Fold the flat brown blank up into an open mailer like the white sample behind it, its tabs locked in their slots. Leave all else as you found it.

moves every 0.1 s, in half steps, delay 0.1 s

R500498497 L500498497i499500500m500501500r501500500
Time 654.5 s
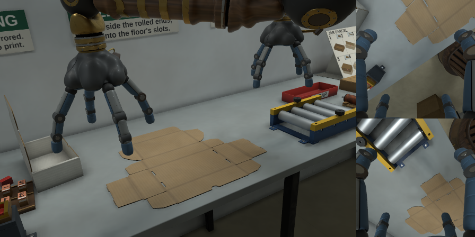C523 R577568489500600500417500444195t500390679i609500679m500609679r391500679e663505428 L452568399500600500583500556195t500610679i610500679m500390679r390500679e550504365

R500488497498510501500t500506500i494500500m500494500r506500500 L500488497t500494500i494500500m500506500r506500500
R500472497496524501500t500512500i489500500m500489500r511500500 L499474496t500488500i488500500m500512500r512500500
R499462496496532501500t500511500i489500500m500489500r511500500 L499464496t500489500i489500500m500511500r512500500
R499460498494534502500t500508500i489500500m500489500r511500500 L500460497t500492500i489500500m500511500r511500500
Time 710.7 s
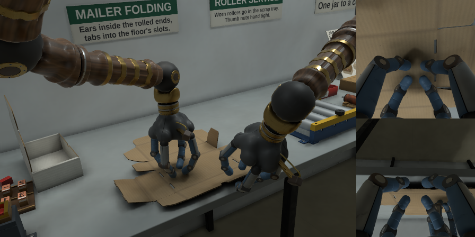C523 R532615417473587542408464517043t500469679i531500679m500531679r469500679e626517448 L486620439504600494465496406030t500527677i527500677m501477675r477501675e432512361

R496498518 L478516534
R496500518497500500500 L487520517i500499501
R495502514 L496522498t500501501i499499500m499496502r496499502
R496500508 Lt500500501i498499500m499497502
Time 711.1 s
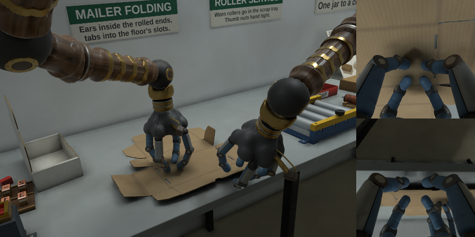C523 R531615421473587541408464517043t500469679i531500679m500531679r469500679e627515450 L483620446504600494465496407033t500528677i529501677m501476675r476501675e434511365

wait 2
L499524496
L499520496
R497502502 L502506499
R495504504 L502492503502498499500t500502501i499500500m499497502
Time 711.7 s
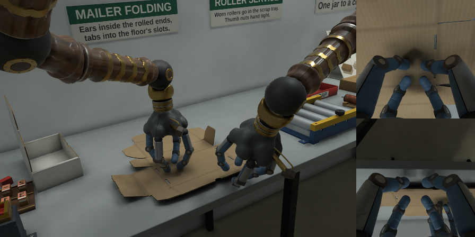C523 R530615422473587540408464517043t500469679i531500679m500531679r469500679e627515450 L483620446504600495464497407032t500527677i529500677m501475676r476500675e433511364

R495502504500502500500 L498486511502492499500m499496502r496500502e499492506
R495502504 L492486513502486499500t500503501i504500501m499495502r495500502e500492507
R497502502500502500500 L493498508502488499500
R497502502500502500500 L498512501i503500501m500497501
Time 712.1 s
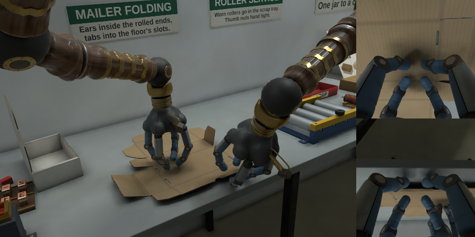C523 R529616424473588540409464518043t500469679i531500679m500531679r469500679e627515450 L482618448504600496470497405038t500530678i529500678m500472678r471500677e433510365

R495504504502504499500 L500522497r499500501
R495504504 L500528497
L502530496
Lm499497502r497498503
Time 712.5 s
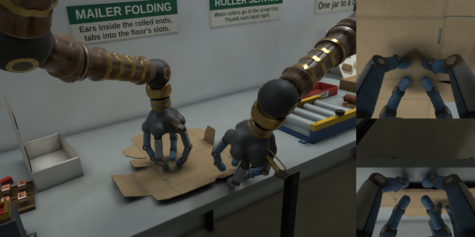C523 R528617425475587541409464520043t500469679i531500679m500531679r469500679e626516449 L481620449504600497472498404041t500531678i531500679m501471677r470501677e434511365

hold
Lm498496503
R498500501 Lt500500501r496497504
Lm497495503
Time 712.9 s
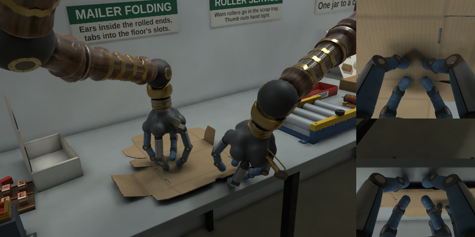C523 R528617425475587542409464520043t500469679i531500679m500531679r469500679e626516449 L481620449503600497472498404041t500531678i531500679m501471677r471502677e434511365

Lr495496504
R498498501 L502530493t500500501m497494503r495496504
Lm497493504r494496505
Lm496493504
Lm496492504r493495505
L502530493498502497500t500501501m496492504
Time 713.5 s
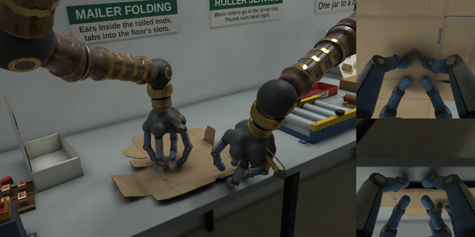C523 R528617425475587542409464520043t500469679i531500679m500531679r469500679e625516449 L481620449503600497472498404040t500531679i531500679m501471678r471501678e434511366

R498504501 Lm496491504r492495505
R495512506503500498500 Lm495491504r491495505
R491512514508500501500
R486506525514500505500 Lm495490504r490494505
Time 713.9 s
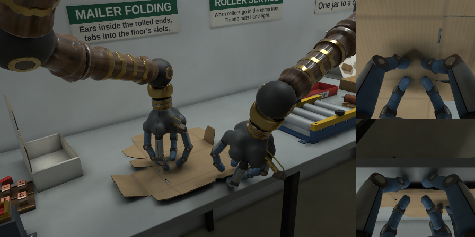C523 R528618426475587542409465520041t500470678i531500679m500531679r469500679e625517449 L481620449502600497472498404040t500531679i531500679m501471678r471501678e434511366

R488498528511500512500 Lm495490505
R494484522507496522500t500496502e532484506 Lm495489505r490494506
R497470517503494520500e539472513 Lt500502501r489494506
R495458521498496511500e523468518 Lm494489505
